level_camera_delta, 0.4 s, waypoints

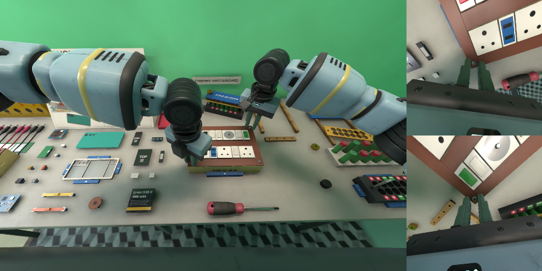R 174 378 368, 0 100 0, -85 1 53, 15. L -37 379 222, 0 100 -1, 84 0 -55, 15. Base. Head 0 50. Camera 449, 0 77 64, 100 0 0

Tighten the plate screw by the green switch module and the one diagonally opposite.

R500506500500436500500 L500506500500436500500 B500500500 E500500
